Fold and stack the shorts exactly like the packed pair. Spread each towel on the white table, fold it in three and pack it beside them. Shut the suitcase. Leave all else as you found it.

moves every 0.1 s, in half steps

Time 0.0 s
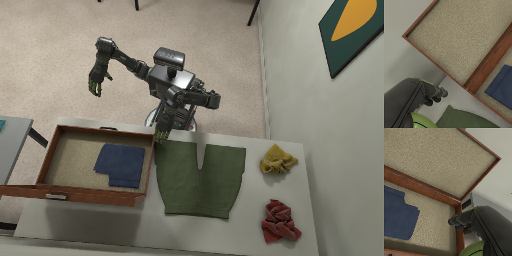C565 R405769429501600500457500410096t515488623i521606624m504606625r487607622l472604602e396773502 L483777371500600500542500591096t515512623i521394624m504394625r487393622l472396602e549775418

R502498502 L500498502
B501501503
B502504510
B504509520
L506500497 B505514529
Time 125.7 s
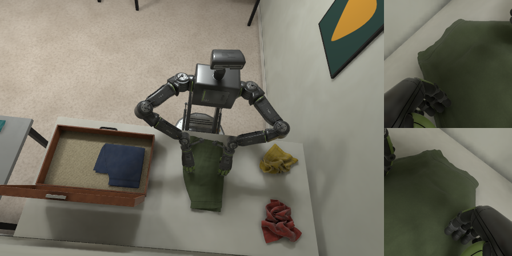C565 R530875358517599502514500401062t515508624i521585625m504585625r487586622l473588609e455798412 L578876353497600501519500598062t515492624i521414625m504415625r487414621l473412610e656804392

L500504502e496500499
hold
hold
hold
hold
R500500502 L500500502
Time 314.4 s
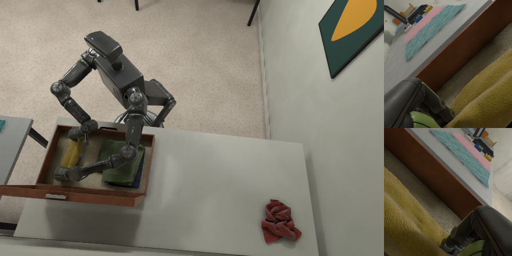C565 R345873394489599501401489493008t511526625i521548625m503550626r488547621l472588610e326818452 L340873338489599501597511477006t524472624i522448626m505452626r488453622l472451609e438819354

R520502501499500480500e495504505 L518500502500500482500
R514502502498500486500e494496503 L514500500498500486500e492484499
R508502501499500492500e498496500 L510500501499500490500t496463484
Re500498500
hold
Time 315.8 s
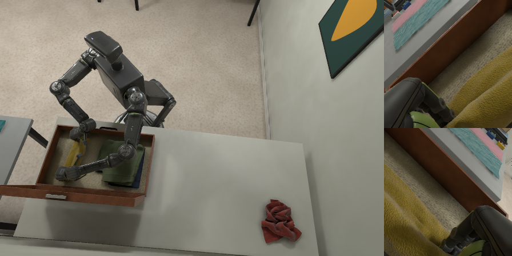C565 R348873393499600500400499493008t511526625i521548625m503549626r488546620l472587610e326818453 L344873337500600500597500477006t524472625i522449626m505453625r488453622l472451609e436816354

hold
hold
Rt508539484i497482491m502489494r500499499 Lt496464485i497522490m500509495r500499500
Rt506526492i499496498m501500498r500504500l501500500 Lt494477492i498508496m499497499r499491501l497492502
Rt504502499i500519502m500517501r497526503l500500499 Lt492500499i500484502m498480502r498473503l497479502
Rt503486500i500533501m499529501r498534503l500498500 Lt491516500i501473501m497467501r498467500l501467500
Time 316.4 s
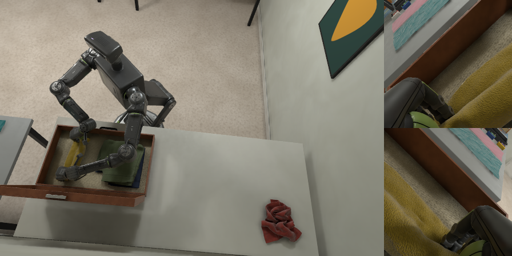C565 R348873393499600500400499493018t513527624i522559627m504560626r486562623l472586610e326818453 L344873337500600500597500477017t521472624i521439627m505440626r486435624l469436612e436816354

Rt503482500i499529499m500529499r499529500l501495500 Lt491520500i500474499m498474500r501475499
Rt502482500i498523497m500523498r501511499l500501499 Lt495518499i499480496m499482497r502489498
Rt501494499i499515496m500515497r502505499 Lt498506499i499485495m499486497r502496499l501495498
Rm500509498l499505498 Lt500501500i500489497m499489498
Rt499502500i500504499 Lt501498501i500497500
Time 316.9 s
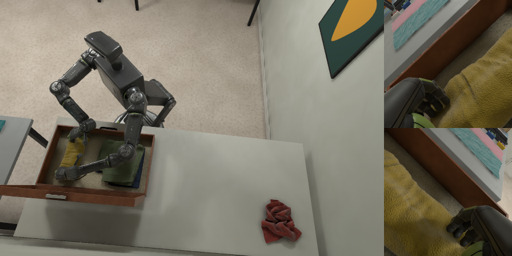C565 R348873393500600500400500493065t516510624i520590623m504590623r488583622l473582611e325818453 L344873337500600500597500477065t514491624i521410623m503411623r488417622l472415609e436816354

Ri500495502m500501500 Li500504502m500501501l500499500
Ri501493502m500499501 Lt501494500i500507502m501501502r500503500l500502500
Ri501494502m500497501r500501499 Lt501489499i500508501m501503501
Ri500496501m500496502 Lt501484498i500509501m500504501
Ri500497501m500496502 Lt500487498i500509500m500505500r500502500l500502500
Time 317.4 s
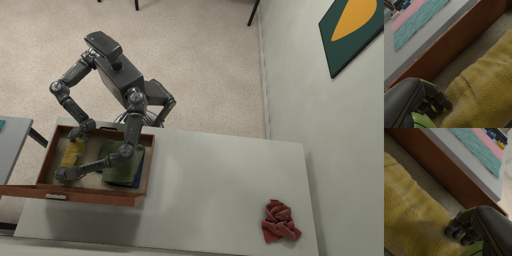C565 R348873393500600500400500493060t515511624i521584625m504587625r488584621l473582611e325818453 L343873337500600500597500477044t516477623i520421625m504414625r488419622l472417609e436816354

Rm500496501 Lt500494499m500505500r500504500l500504500
Ri500498500m500496500 Lt500499501m500505500r500506500l500506500
Lt500502501l500505500
Lt499503501m500503500r500504500l500504500
Rm500498500 Lr500503500l500503500
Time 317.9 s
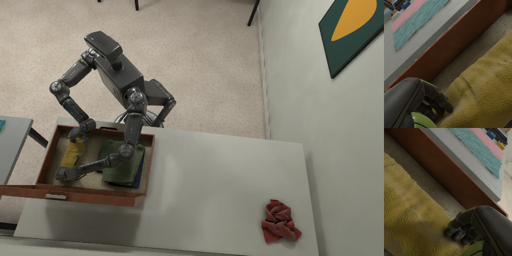C565 R348873393499600500400499493057t515511624i521581625m504583625r488584621l473582611e325818453 L344873337500600500597500477038t515475624i520426625m504420625r488426622l472424609e436816354

hold
Ri500501500 Lt500501500
Lt500501500
R501496504 L500494502t500502500
R499486504m499499500 L497484504
R495476505i500501500 L493472505
R489466506 L489460506
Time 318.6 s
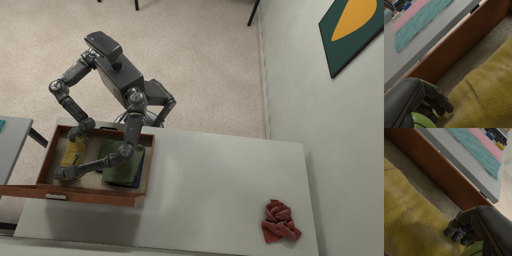C565 R347870393500600500400500493057t515511624i521582625m503582625r488584621l473582611e325816453 L343870337500600500597500477040t515478624i520426625m504421625r488428622l472426609e436815354

R484458504m500501500 L486454504t500510500i501493500m500498500r500490500l500490500
R480454505m501501500e485460508 L480454505t500511500i501491500m500496500r500489500l501491500
R478456505e485448508 L476456505l501494500
R478464505e489462508 L479462507l500497500e476482503
R480472505 L482470504
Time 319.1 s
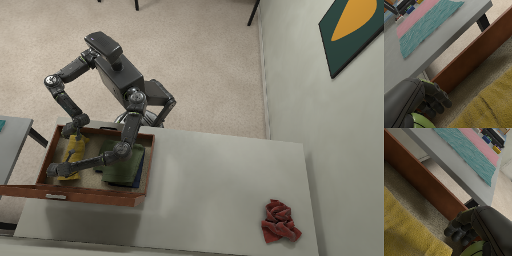C565 R342859394500600500400500493057t515511624i521583625m504583625r488584621l473582611e321807455 L337859338500600500597500477057t515489624i521417625m504417625r488417622l472416609e431811354

R488484502 L488484504l500498500
hold
R502498502
hold
hold
R499498504t500501500i500499500m500499500r500499501l499504498 Lt500498500i500502500m500501500r500501500l500502500
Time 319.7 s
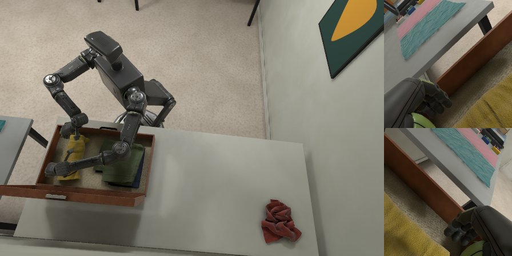C565 R341858394500600500400500493057t515511624i521583625m504583625r488584621l473582611e321806456 L336858338500600500597500477057t515489624i521417625m504417625r488417622l473414609e430809354

R490502503499500496500t500505500i500495500m500495500r500495501l499497498 L492500503500500498500t500494500i500506500m500505500r500505500l500505500
R482506504499500494500r500495500 L484506504499500494500l500505500
R476512505499500492500t500505500i500495500m500495500r500495500l500496498e482496515 L478512505499500492500t500495500i500505500m500505500r500505500l500505500
R474514505499500490500t500504500i500495500m500495500r500495500l500499499 L476514505499500490500t500496500i500504500m500504500r500505500l500505500
R476516505498500488500t500504500r500495500l500498500e480496519 L478516505498500488500t500497500i500504500m500504500
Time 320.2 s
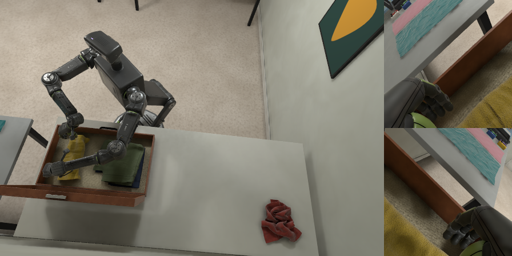C565 R337861394506600500400505493045t515517624i521576625m504576625r488577622l473578609e317806459 L332861338506600500597494477044t515483624i521424625m504423625r488423622l473422609e422809356

R478522505498500488500t500502500i500498500m500499500l500498500e482502519 L483520506498500488500t500497500i500501500m500501500
R482522504499500490500t501511498i500494499m500497499 L487522506497500490500t501487498i499506499m500503499
R490524503499500490500t500503500i500498500m500499500 L490524503497500492500t500497500i500501500m500501500
R494524503499500492500t500508499i500495500m500497500 L494522503499500492500t500491499i500505500m500504500
R496524503499500496500t499496501i500503501m500501501 L497524504t499506501i500498501m500500501
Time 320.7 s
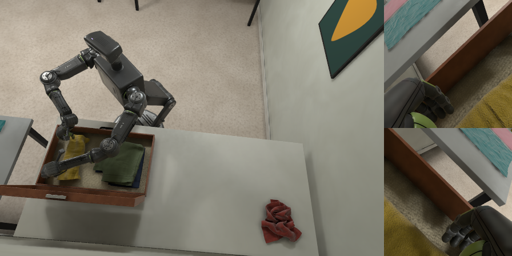C565 R333868395515599499401515493033t515524624i521571625m504573625r488574622l473576609e313809463 L329867339515599499596485478031t516474623i521429625m504427625r488425622l473424609e413811360

R499522504499500496500i500503500m500501500 L498522502499500496500
R499516504 L498518502
R498508502t500498500
R500502502 L501500504
hold
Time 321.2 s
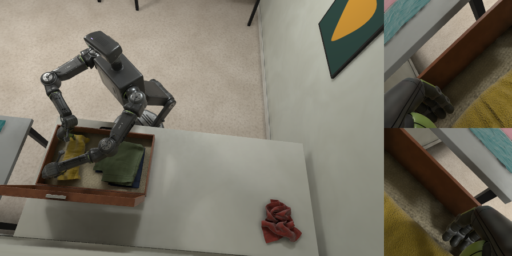C565 R333872395517599499402517493038t514520624i521574625m504574625r488574622l473576609e313811464 L328872339517599499596483477037t515479624i521427625m504427625r488425622l473424609e411813361

hold
hold
hold
hold
R502496502 L502496502
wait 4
R500506502 L503504504
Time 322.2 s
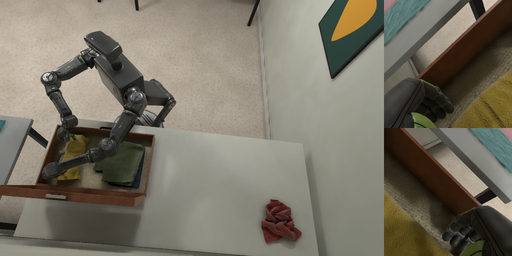C565 R333872394517599499402517493038t514520624i521574625m504574625r488574622l473576609e313811464 L329871338517599499596483478037t515480624i521427625m504427625r488425622l473424609e411813361

R502514502 L503512504
R502518502 L502516502
R502514502 L502516502
R503508504
Rt501500500
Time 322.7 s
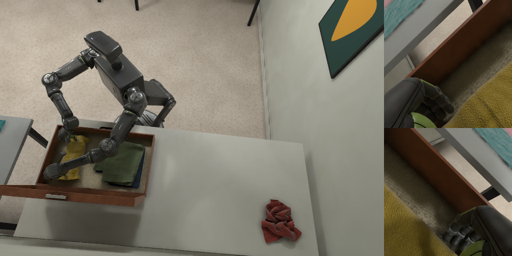C565 R333875394517599499402517493038t514520624i521574625m504574625r488574622l473576609e314814463 L329875338517599499596483478038t515480624i521427625m504427625r488425622l473424609e412815361

L501498504
Rt502499500
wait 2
L502500502
R500502502t502500501 Lt501500501
L500500502
Rt502500501 L500500502
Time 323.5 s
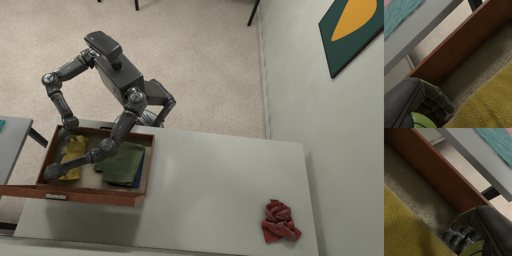C565 R333875394517599499402517493039t514520624i521574625m504574625r488574622l473576609e314814463 L329876338517599499596483478037t515480625i521427625m504427625r488425622l473424609e411815361

hold
L503500504t501501500
hold
Lt501501499
R500500502 L500502502
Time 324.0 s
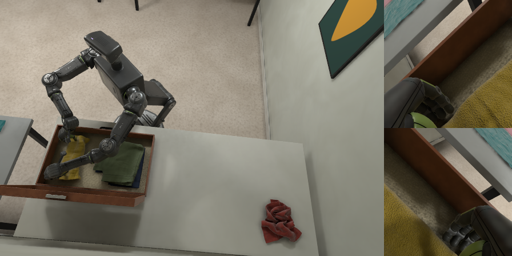C565 R333875394517599499402517493039t514520625i521574625m504574625r488574622l473576609e314814463 L329876339517598499596483477038t515480624i521427625m504427625r488425622l473424609e412815361

Rt503500500
hold
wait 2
R503502504499500494500t502500499 L500500502499500494500
R503504504498500488500 L500502502498500488500t500500501
R501506504498500486500 L501502504498500486500
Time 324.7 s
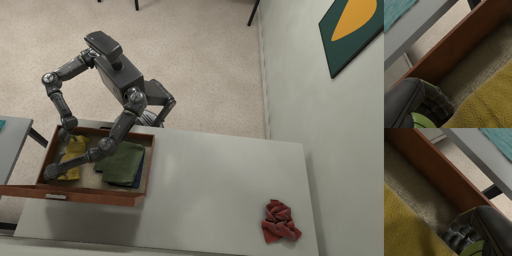C565 R334876394522598498403521493038t516521624i521574625m504574625r488574622l473576609e313814465 L329876338522598498595479478038t515480624i521427625m504427625r488425622l473424609e409815362

R500506502498500488500 L503502504498500488500
R502502502499500492500t501499501
L502500502500500498500
hold
hold
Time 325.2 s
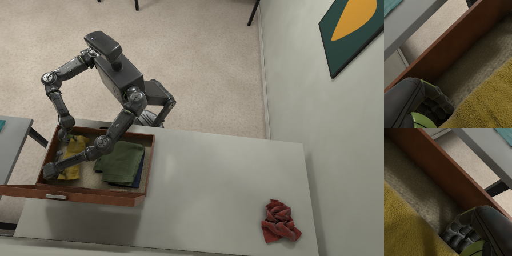C565 R334876394528596497404527493038t516520624i521574625m504574625r488574622l473576609e312815466 L330877338528596498594473478037t515479625i521427625m504427625r488425622l473424609e405814364

Lt500502500
Rt500501500i500498500m500498500r500498500l500498500 Lt500498500i500502500m500502500r500503500l500502500
Rt499504500i500495500m500495500r500495500l500495500 Lt500495500i500505500m500505500r500506500l500505500
R504502503r500495500l500495500 L504500501m500505500l500505500
R506502503t499504500i500495500m500495500r500495500l500495500 L506500501t500494500i500505500m500505500r500506500l500505500
Rt500504500i500495500m500495500r500495500l500495500 L504500503t500494500i500505500m500505500r500506500l500505500
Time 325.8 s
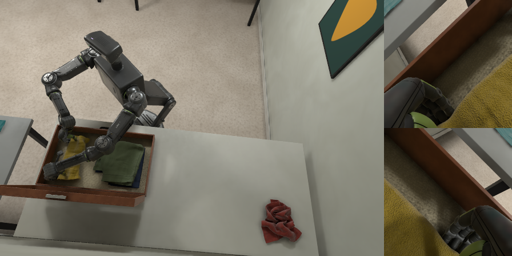C565 R334876394528596497404527493029t515524624i521568625m504567625r488568622l472570609e312816466 L330877338528596498594473478027t515476625i521433625m504433625r488433622l472430609e406814364

R504502503t500504500i500495500m500495500r500495500l500495500 L504500503t500494500i500505500m500505500r500506500l500505500
R504502503t500504500i500495500m500495500r500495500l500495500 L504500501t500493500i500505500m500505500r500506500l500505500
R506502503t500505500i500495500m500495500r500495500l500495500 L504500501t500493499i500505500m500505500r500506500l500505500
Rt500505500i500495500m500495500r500495500l500495500 L504502503t500492499i500506500m500505500r500506499l500505500
R506504501t500505500i500494500m500495500r500495500l500495500 L506502503t500497499i500506500m500505500r500506499l500505500
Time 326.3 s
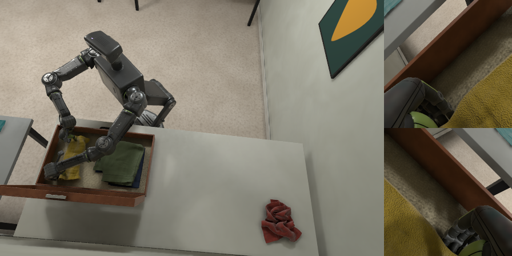C565 R335876394528596497404527493018t515528625i521560626m504560625r488560622l472562609e312816466 L331876338527596498594473478016t514472625i521440626m504440626r488443622l472438609e407814363

Rt500506500i500494500m500495500r500495500l500495500 Li500506500m500506500r500505500l500505500
R504504503t500506500i500494500m500495500r500495500l500495500 L504502501i500507499m500506499r500504500l500505500
R506504503t500502499i500493499m500494499r500495500l500495500 L506502501500500500500i500508499m500507499r500505500l500505500
Rt500502499i500492499m500494499r500494500l500495500 Li500507499m500507499r500505500l500505500
Ri500492498m500494499r500494500l501495500 Li500507499m500507499r500505500l501505500
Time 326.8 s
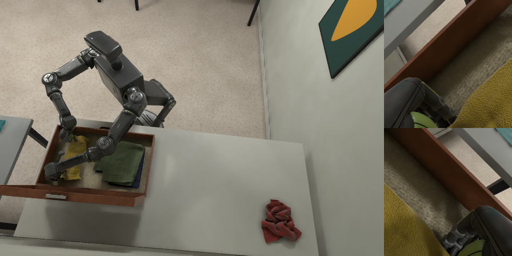C565 R336876394527596497404527493012t515527625i521554627m504554626r488552622l472554609e312816465 L332876338528596497594473478012t515474625i521447626m503446627r488450622l472446609e408814362

Ri500492498m500494499r500494499l501495500 Li500507498m501508498l501505500
Rm500494499 Lt501486497i499507497m501505497
Rt500508499i499496499m500498499 Lt502472491i498513494m501508495
Rt501523494i498489496m500495497l500499500 Lt504460484i498518491m501511493l500501500
Rt503535487i498482492m501492495r500499500 Lt504462483i498519491m501511494
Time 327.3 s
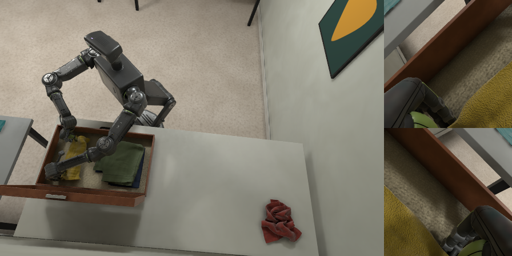C565 R336876394528596497404527493007t516528625i520550626m504551625r487548621l473549609e312816465 L332876338528596497594472478004t516469624i520450625m504449626r488452622l473451609e408814362

Rt504540482i498479490m501489494 Lt504464484
Lt504464484i498520491
Li497521490m500512494
Rt504539483i498480490m501489495 Lt503463483m500513494
Ri498479490 Li497521489
Rm502489495 Lt504462483i498522489
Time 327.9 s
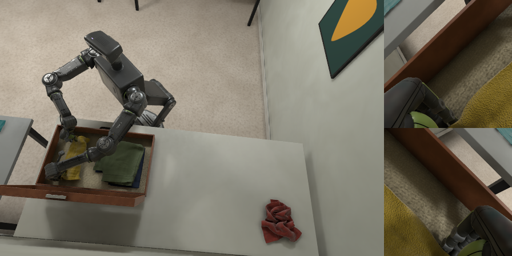C565 R336876394528596497404527492004t516530625i521550625m502549625r487547622l472549609e312816465 L332876338528596498594473478003t515469624i521450626m502450626r488452622l473451609e408814362

Rt504540482i497478489m503488495 Lm503512494
Li497522489
Rm502488494 Lm502513494
hold
Lm498513493
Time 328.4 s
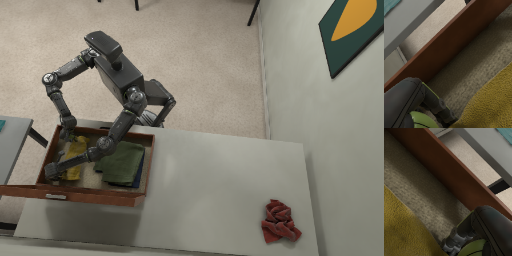C565 R336876394528596497404527492004t517530625i522549625m505549626r487547622l472549609e312816465 L332876338528596497594473478003t517468625i522450626m508450627r488452622l473451609e408814362

Rt503541482
hold
hold
R503494504500502502500 L504492501500500502500
R504484503501502506500 L506480501501500506500
R506476501501500508500 L506472501501500508500
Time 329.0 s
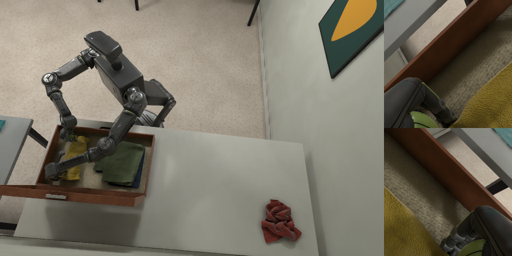C565 R337874394526596497404526493004t517531625i522550625m504549626r487547622l472549609e313815464 L332875338526597498594474478003t517468625i522450626m508450627r488452622l473451609e410814361

R508470501501500508500 L508466501501500508500
R510466503501500508500 L510462503501500508500
R512462502501500508500 L510458503499500510500
R514458502501500508500m501487493 L514456502499500510500
R516458502501500510500 L518456502501500508500
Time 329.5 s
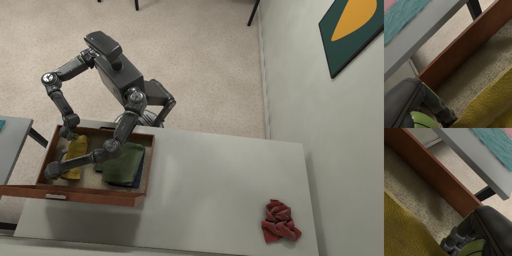C565 R339865394519598499402519494004t517531625i522550626m504550627r487547622l472549609e315810461 L335865338518598498596482477003t517468625i522450626m508450627r488452622l473451609e419811357

R522456501499500510500 L520456501501500508500
R524456501499500508500e520442481 L522454501501500510500e535480487
R526456500501500508500e524438481 L526454500501500510500
R526454500501500510500 L528454500501500508500
R528458500501500508500 L528458500501500508500
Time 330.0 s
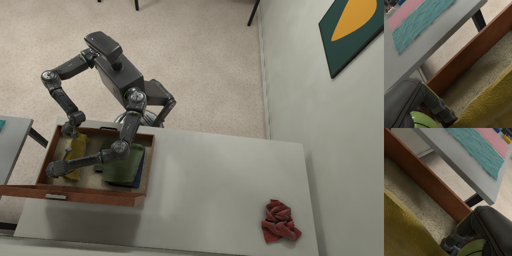C565 R346854393510600499401510493004t517532625i522550626m506550627r487547622l472549609e321798456 L341854337510600499597491477003t517468625i522450626m508450627r488452622l473451609e430806354

R526460500501500506500 L526458500501500508500
R526460500501500506500e526466484 L526460500501500506500
R528462500501500506500e530454486 L526462500501500504500
R528466500499500506500e530462486 L526464500501500504500
R528468500501500504500 L526468500501500504500
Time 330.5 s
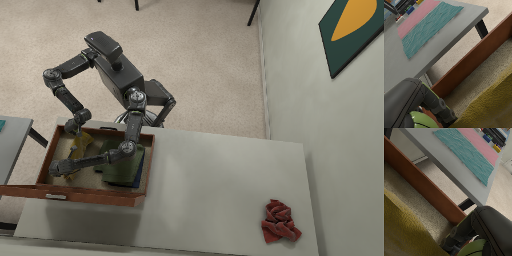C565 R353844393504600500400504494004t517532625i522551626m506550627r487547622l472549609e328789453 L348844337504600500597496477003t517468625i522449626m508449627r488451622l473451609e439804353

R524472501501500504500 L524472501501500504500
R522474501501500504500e525476491 L522474501501500504500
R520478501501498504500e525470493 L520476501501500504500
R516480502e522474495 L518480502501500504500
R510488503498500502500e514488496 L510488503
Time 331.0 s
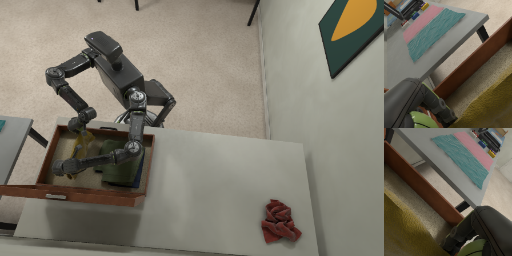C565 R359838392500600501400500493004t517532625i522551626m506550627r487547622l472549609e334782450 L354838336500600500597500477003t517468625i522449626m508449627r488451622l473451609e446802353

Re508496497
hold
hold
hold
hold
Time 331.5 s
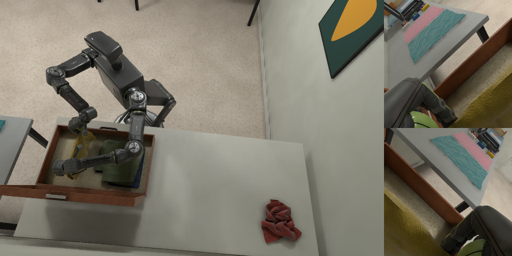C565 R359837392500600500400500493004t517532625i522551626m506550627r487547622l472549609e334782450 L354837336500600500597500477003t517468625i522449626m508449627r488451622l473451609e446802353

hold
hold
hold
hold
hold
